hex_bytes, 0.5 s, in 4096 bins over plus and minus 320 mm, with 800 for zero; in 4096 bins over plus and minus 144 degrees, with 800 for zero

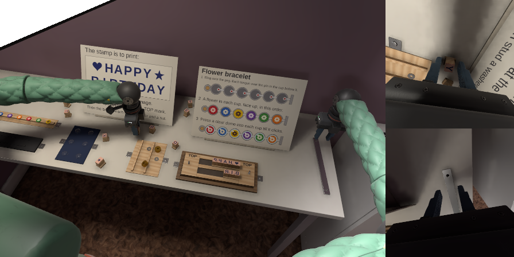R 561 859 668, 0 100 0, 99 0 -12, 36. L -217 897 723, 0 100 0, 4 0 100, 36. Camera 1724, 2 78 63, 100 -3 0

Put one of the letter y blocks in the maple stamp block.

7FF8007FF800800800ACB7FD7FE803801802800FFF
